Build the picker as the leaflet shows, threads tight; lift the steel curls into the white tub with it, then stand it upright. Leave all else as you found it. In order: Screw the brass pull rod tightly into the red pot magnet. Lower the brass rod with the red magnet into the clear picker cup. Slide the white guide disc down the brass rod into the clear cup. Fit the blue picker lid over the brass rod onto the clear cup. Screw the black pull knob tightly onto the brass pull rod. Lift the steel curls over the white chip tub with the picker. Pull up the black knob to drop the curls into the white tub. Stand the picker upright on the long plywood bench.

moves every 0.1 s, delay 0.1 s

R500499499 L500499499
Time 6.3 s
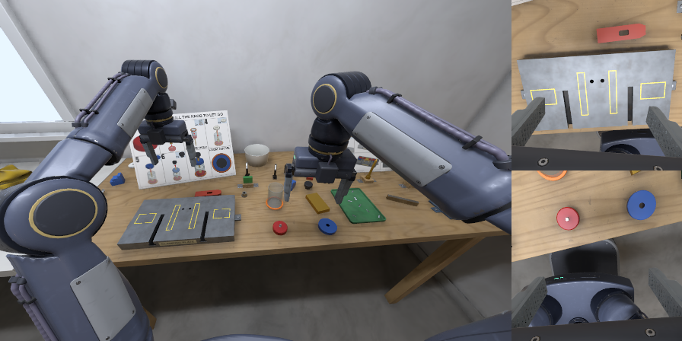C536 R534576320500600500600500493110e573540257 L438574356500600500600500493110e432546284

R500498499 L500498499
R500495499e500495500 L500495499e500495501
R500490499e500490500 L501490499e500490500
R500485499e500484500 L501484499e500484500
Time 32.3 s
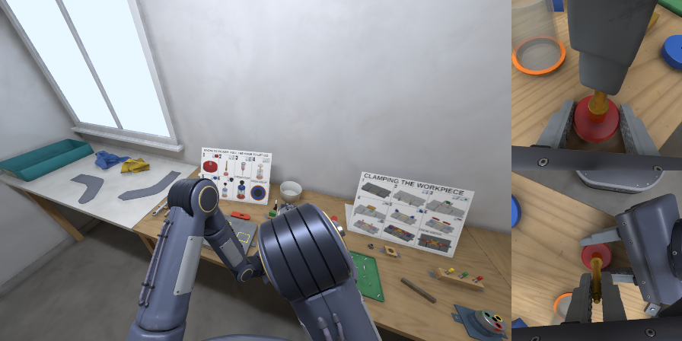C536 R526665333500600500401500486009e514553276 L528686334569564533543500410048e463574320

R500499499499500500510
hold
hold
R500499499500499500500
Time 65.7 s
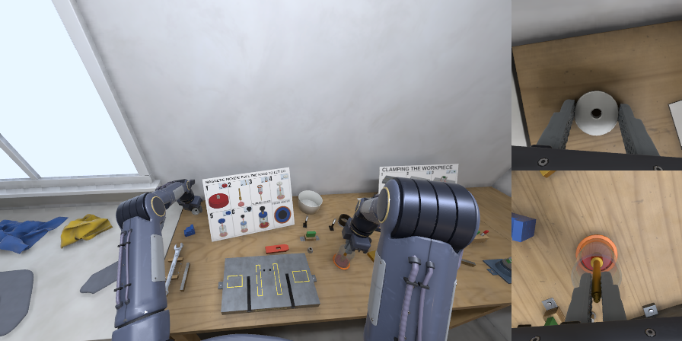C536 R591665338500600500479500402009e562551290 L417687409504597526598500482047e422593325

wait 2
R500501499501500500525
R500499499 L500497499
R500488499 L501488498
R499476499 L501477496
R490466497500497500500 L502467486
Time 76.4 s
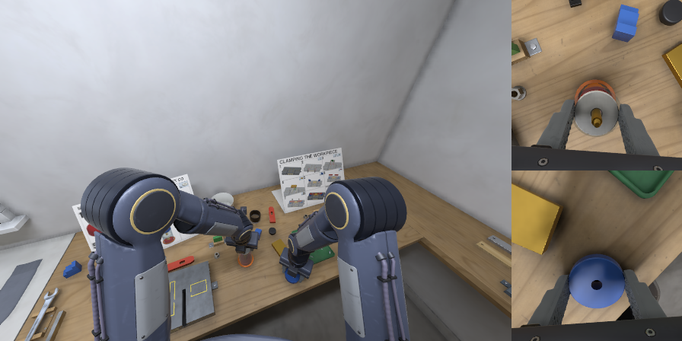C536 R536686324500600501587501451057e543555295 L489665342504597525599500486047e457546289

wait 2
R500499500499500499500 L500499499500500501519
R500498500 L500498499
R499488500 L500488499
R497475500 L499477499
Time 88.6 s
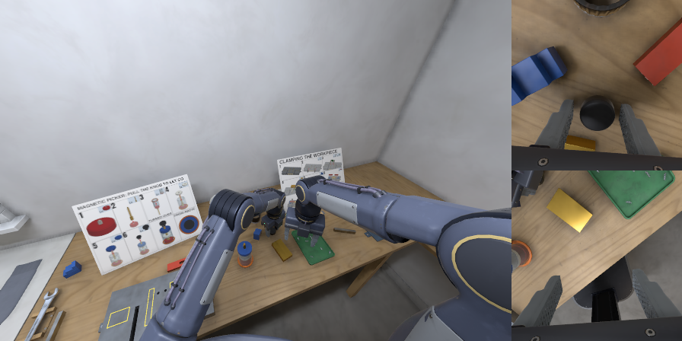C536 R537636330500600500596500471076e560540265 L520685373500600500576500565036e485583318

L499499499500500500465
hold
hold
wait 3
L500488499501499500500
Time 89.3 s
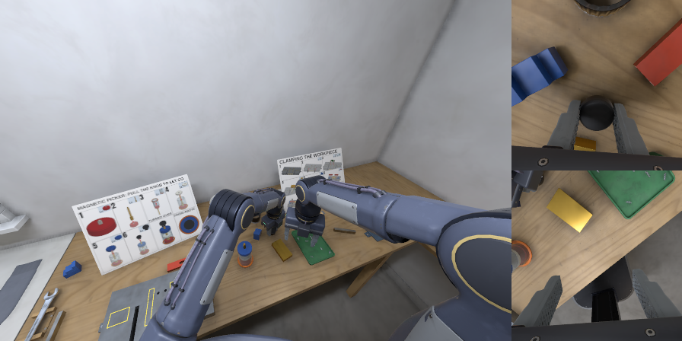C536 R537636330500600500596500471076e560540265 L520685373500600500576500565034e485583318

R499500499501499500500 L498475497501497500500
R495504500504494499500 L493464492500488500500
R490509501509488498500 L487463485499478500500
R485514503513483497500 L483467481500471500500
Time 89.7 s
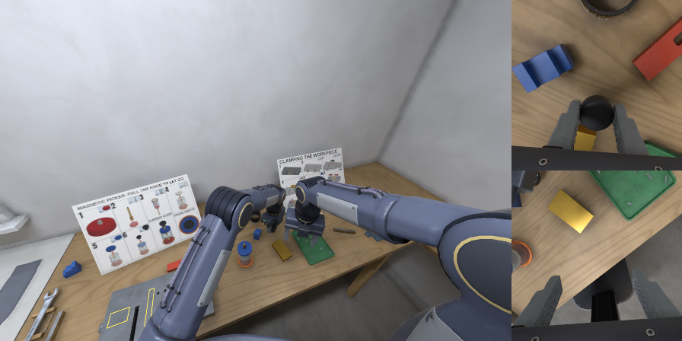C536 R536637331500600503597500476076e560540264 L518675371500600500569500573034e483574313

R481516504517478498500 L480474478500468500500
R479518505519476499500 L479479478500466500500
R477518505520474501503 L479480478500466500500
R476519505520474503500 L480480478500465500500
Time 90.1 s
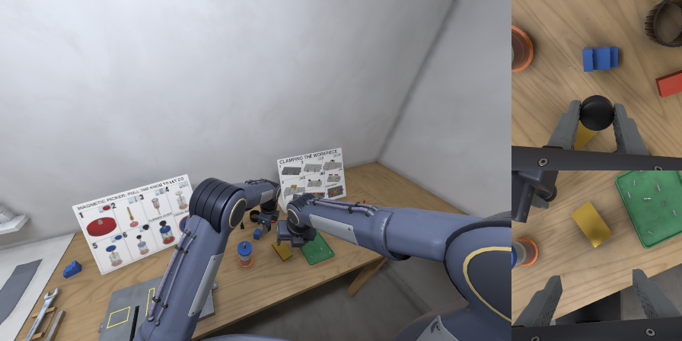C536 R528644333498596527600500507076e559539263 L510665363501600501529499596034e480561303

R475518504519474505504 L481481478499466500500
R475518503519474506500 L480481479500466500500
R474518503518474508506 L479480478500466500500
R473518502518474510500 L479480478500466500500
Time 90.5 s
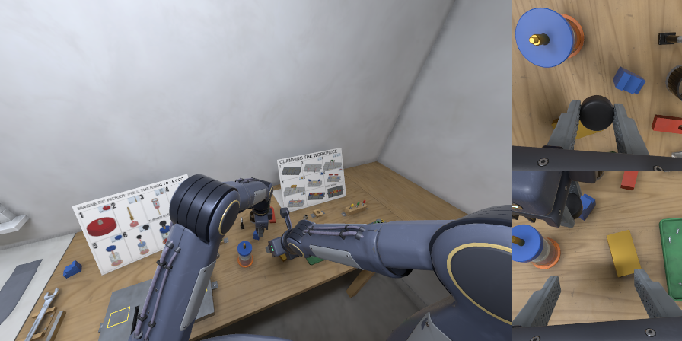C536 R518652335477585548590500543082e553540267 L502657355501600501480499598034e478553292

R473517501516474512500e488514539 L481481478499466500500
R474516500515474513500e495520547 L481481479499467501500
R476514500513476514500 L482482480500468501500
R478513499511479513500 L483487481500472500500
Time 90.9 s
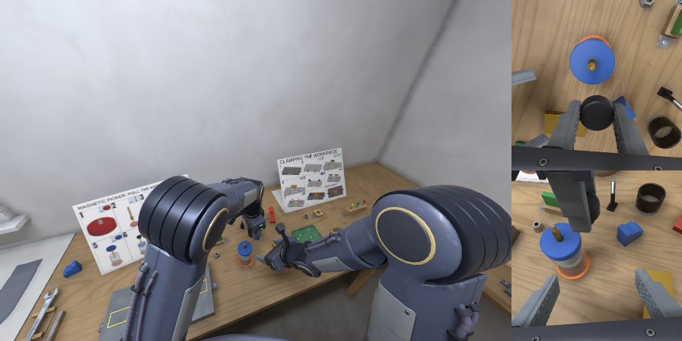C536 R508659336447568550569500573082e550547284 L494649346500600501438500578034e476546282

R481511498509482512500 L486494484500476500500
R485509498507485510500 L490504489499484500500
R489506499505489508500 L494510493500490501500
R494503499502494504500 L497509497
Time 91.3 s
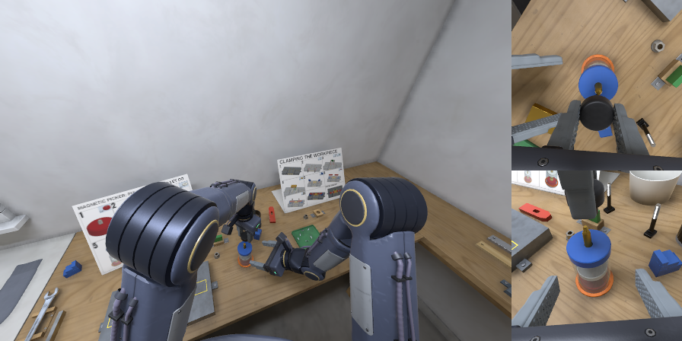C536 R500664335426552542549500587082e550557299 L489648341500600500417500556034e475545278

L500503498500499500500
hold
hold
hold
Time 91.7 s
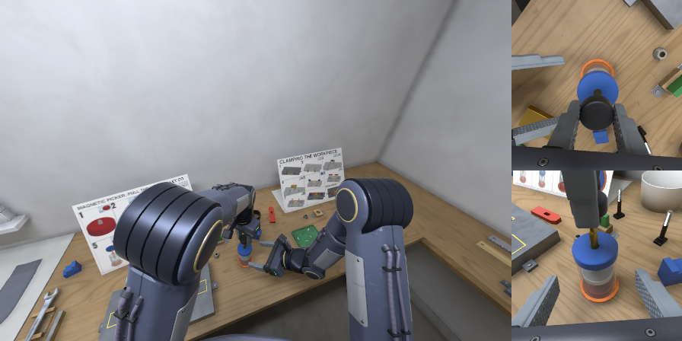C536 R499664335423550539546500589082e550558300 L489650340500600500416500554034e476545278

hold
hold
R500500500
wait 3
R491507503
R482515507501500500500
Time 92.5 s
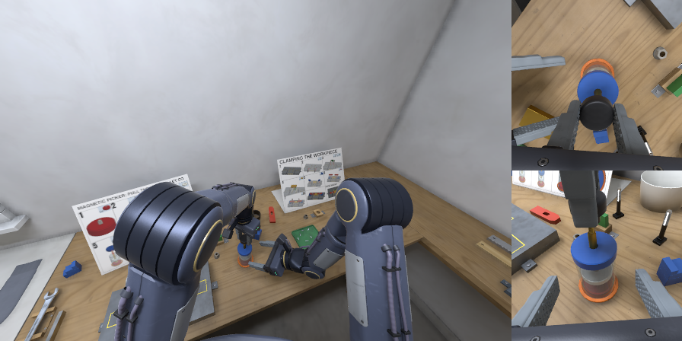C536 R498665336423550540546500589082e549559301 L489650340500600500416500554034e476545278

R476520510
R476519510
R481516508
R486512506e485513509
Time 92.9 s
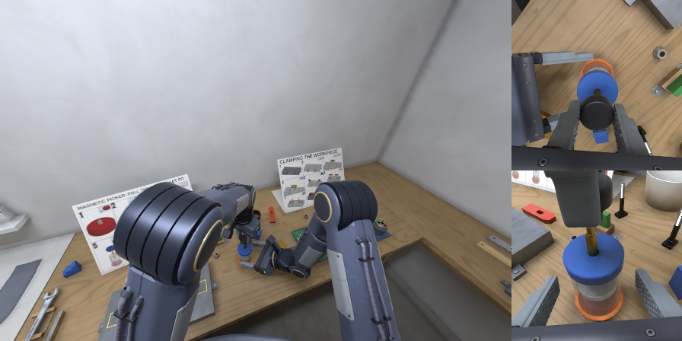C536 R489673340423550540546500589082e542567307 L489650340500600500416500554034e476545278

R492506503e490508505
Re495503501
hold
R501499499500500500469
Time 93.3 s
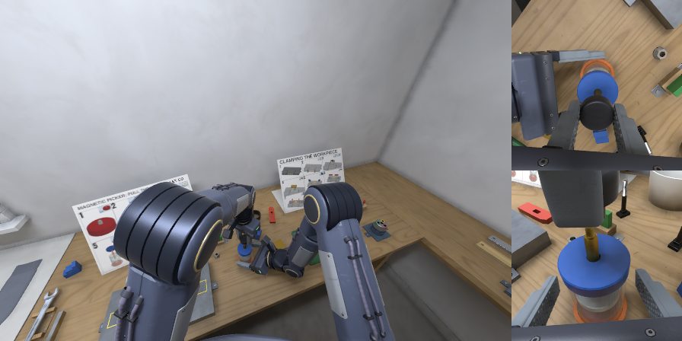C536 R487675341423550540546500589082e539568309 L489650340500600500416500554034e476545278

hold
hold
hold
hold
